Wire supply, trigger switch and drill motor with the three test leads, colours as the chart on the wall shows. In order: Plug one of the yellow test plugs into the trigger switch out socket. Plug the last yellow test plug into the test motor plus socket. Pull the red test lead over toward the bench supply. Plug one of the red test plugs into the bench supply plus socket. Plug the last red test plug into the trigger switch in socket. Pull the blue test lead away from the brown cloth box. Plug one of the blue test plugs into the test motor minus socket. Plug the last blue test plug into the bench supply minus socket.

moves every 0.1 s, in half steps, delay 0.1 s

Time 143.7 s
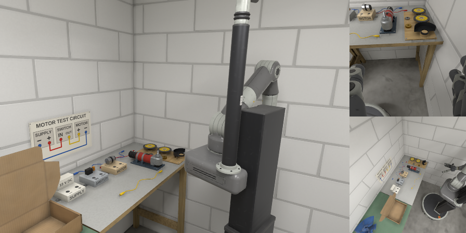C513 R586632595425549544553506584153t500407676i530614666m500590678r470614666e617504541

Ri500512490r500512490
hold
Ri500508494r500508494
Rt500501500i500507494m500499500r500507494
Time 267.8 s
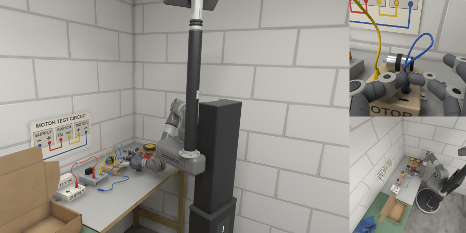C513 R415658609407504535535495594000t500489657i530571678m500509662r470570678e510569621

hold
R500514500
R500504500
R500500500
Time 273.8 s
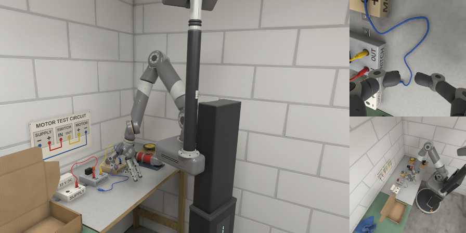C513 R423654557472596497586524455023t500476658i530625657m500522660r470623658e476496574

R480504475487548493500e460496451
R480504475487548493500
R484504481489542493500
R487504485492534495500
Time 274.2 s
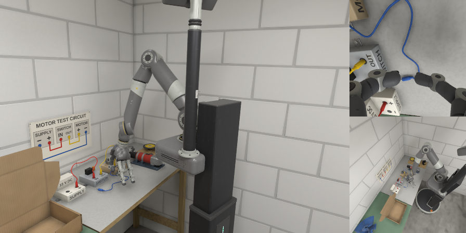C513 R419655552476597497568515428023t500476658i530625657m500522660r470623658e468495562

R489504485494530496500e479500460
R487504485494530496500e486504481
R487502485494532494500e492508505
R487502483494534494500e495512516
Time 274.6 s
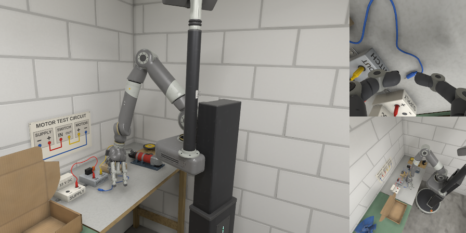C513 R416656548479598498546508411023t500476658i530625657m500522660r470623658e465496557

R484504481492538495500e493512515
R482504477492546495500e488514503
R480506475491550493500e483512489
R478506476491552493500
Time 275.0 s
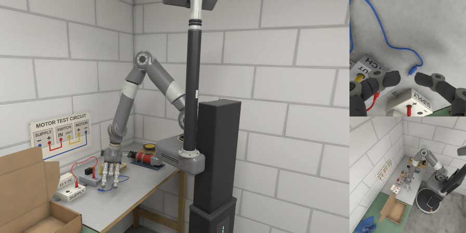C513 R412657543483598498513500401023t500476658i530625657m500522660r470623658e462499557

R480506477491550493500
R482510477494544494500
R485514483496536494500
R489514485496528496500
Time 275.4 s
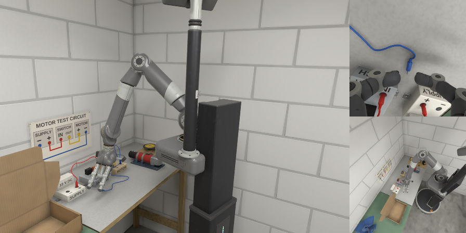C513 R408659539487599499478496403023t500476658i530625657m500522660r470623658e457502554

R493514490498518498500
R498512498500508500500
R498506500500504500500
R500502500
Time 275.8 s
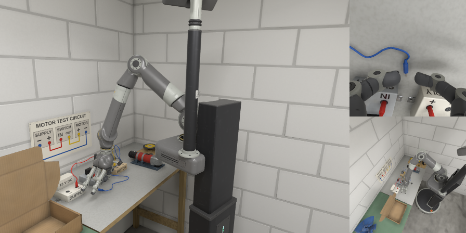C513 R407662537488599499469495405023t500476658i530625657m500522660r470623658e455504552

hold
R500500500
hold
R500514500498496500500
R502536502498490500500
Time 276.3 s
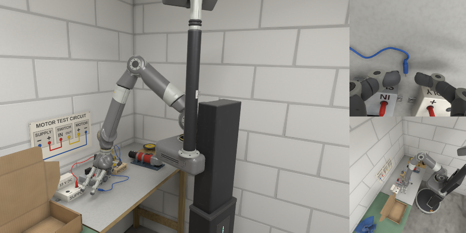C513 R407663537488599498470494405023t500476658i530625657m500522660r470623658e454505553

R500546502500488500500
R500546500500490500500
R500536500500492500500
R502526502
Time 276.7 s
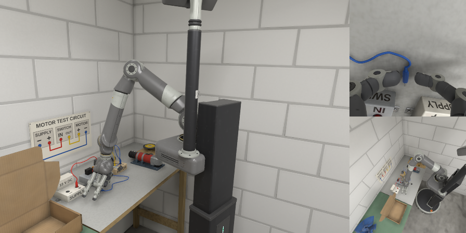C513 R407673538489599497477494403023t500476658i530625657m500522660r470623658e448512552

R500516502
R500508500
hold
R500504498
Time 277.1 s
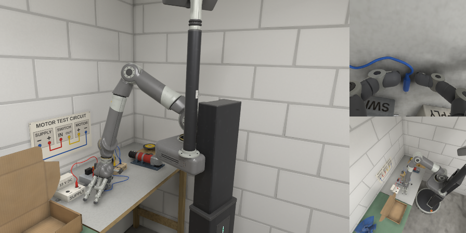C513 R407675538489599497478495403022t500476657i530625657m500522660r470623658e447514551

hold
hold
R498502498t500504501m500495500
R498500496
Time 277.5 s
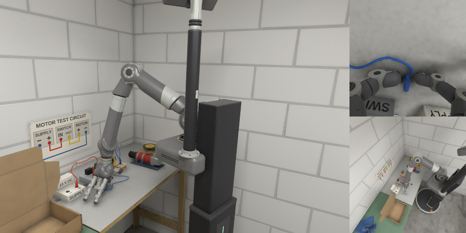C513 R407675538489599497478495403021t500477657i530625657m500521660r470623658e447514551

Rm500495500
Rt500503500m500495500
Rt500503500m500495500
Rt500503500m500495500
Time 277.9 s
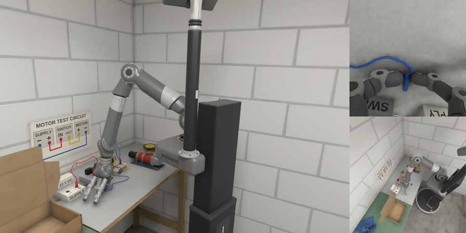C513 R407675538489599497478495403011t500481657i530625657m500515660r470623658e447514551

Rt500503500m500495500
Rt500504500m500495500
Rt500502499i500499501m500495497r500501499
Rt500510494i500494505m500483489r500498502
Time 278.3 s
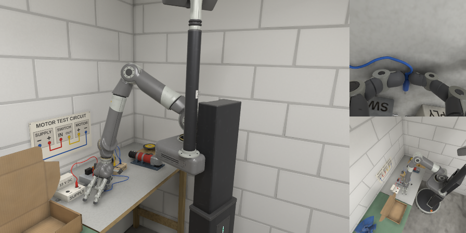C513 R407675537489599497478494403005t500483658i530625657m500512661r470623658e447514551

R500502500t500517490i500493506m500473481r500494505
Rt500514492i500493506m500478486r500491507
Rt500510495i500492506m500484490r500490508
R500496500t500507497i500492506m500487493r500492506
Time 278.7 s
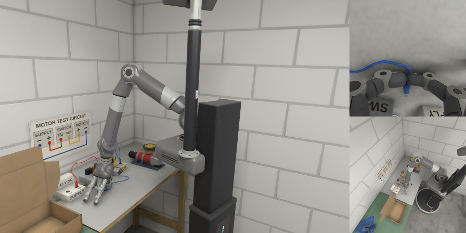C513 R407675537489599497478494403000t500486657i530616664m500508659r470611668e447514551

R500486500i500492506
R500474502t500510495i500492505m500484490
R500464502i500492505m500484490r500498501
R502464500t500508496i500492505m500486492
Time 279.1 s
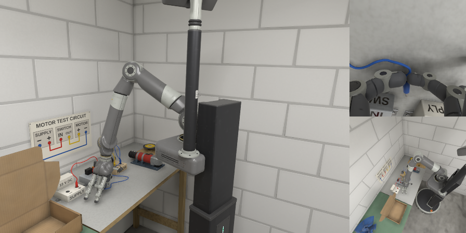C513 R406670538488599497478494403000t500486657i530607670m500508660r470608670e450510553

R502470500i500492504
R500480500r500498501
R500490500i500496502r500496502
Ri500495502
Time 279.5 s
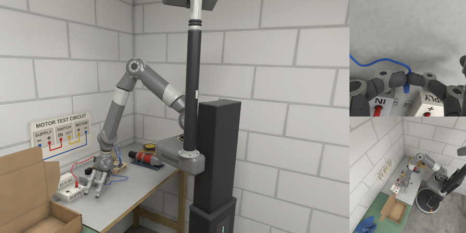C513 R407665537488599497478494403000t500486657i530599674m500508660r470605672e453507555

R500500500i500495502r500496502
Ri500496501r500496502
Ri500509495r500509494
Ri500518490r500517489
Ri500518490
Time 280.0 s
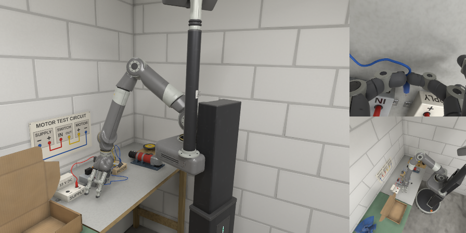C513 R407665537489599497478494403000t500486657i530603672m500508660r470609669e453507555

Ri500517489r500516488
Ri500515489
Ri500513490r500507494
Rr500505495
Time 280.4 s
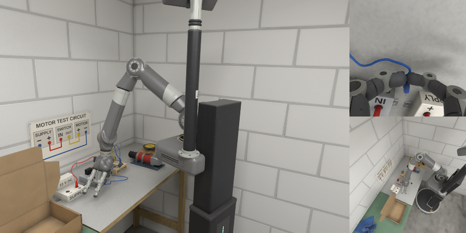C513 R407665537489599497478494403000t500486657i530623658m500508660r470623658e453507555

Rr500503497
hold
hold
R504492498514486495500
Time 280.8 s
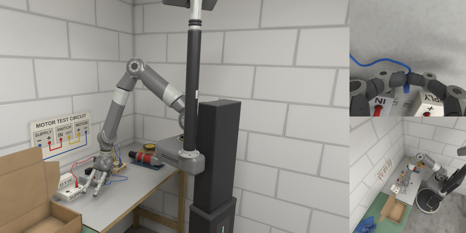C513 R407665538489599498479496402000t500486657i530625657m500508660r470626656e453507555

R506484496527472488500
R507480489533468483500
R507480491535466481500
R508480493534462479500
